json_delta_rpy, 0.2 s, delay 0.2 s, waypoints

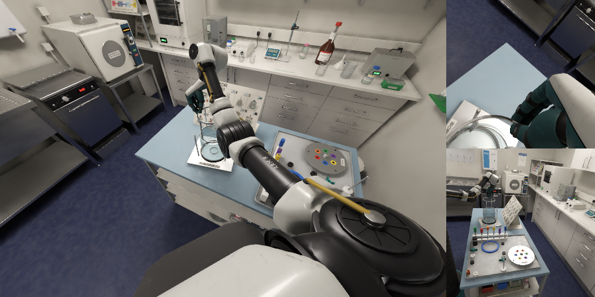R 617 -172 283, -21 -2 -98, 59 79 -14, 0, tips 14 41 124, 19 53 125, 4 53 125, -12 45 120, -28 50 109. Base. Head -25 50. Camera 64 -36 688, 58 -27 -77, -42 -91 0

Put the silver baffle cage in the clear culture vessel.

{"arm": {"position": {"x": -1.8, "y": 0.8, "z": -6.0}, "rotation": {"roll": -0.2, "pitch": -0.1, "yaw": -0.3}, "thumb": {"thumb_x": 1.2, "thumb_y": 25.3, "thumb_z": -11.7}, "index": {"index_x": 0.4, "index_y": -16.8, "index_z": -7.9}, "middle": {"middle_x": 0.3, "middle_y": -5.8, "middle_z": -2.8}, "ring": {"ring_x": 0.5, "ring_y": -1.9, "ring_z": -1.0}, "little": {"little_x": 0.2, "little_y": 0.5, "little_z": 0.0}}, "head": {"pan": 0.1, "tilt": 0.0}}
